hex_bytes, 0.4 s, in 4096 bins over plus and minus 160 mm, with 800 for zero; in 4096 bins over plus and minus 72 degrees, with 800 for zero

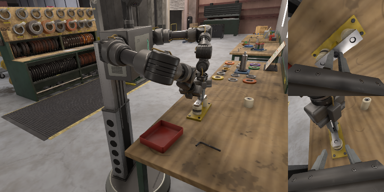R 263 434 942, 39 71 59, 83 0 -55, 56. L 332 487 1047, 0 100 0, 100 0 3, 15. Base. Camera 592, -3 40 92, 100 7 0

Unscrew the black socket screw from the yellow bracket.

8008008008008008007DA7F87FE7FE8037FD450FFF800800800
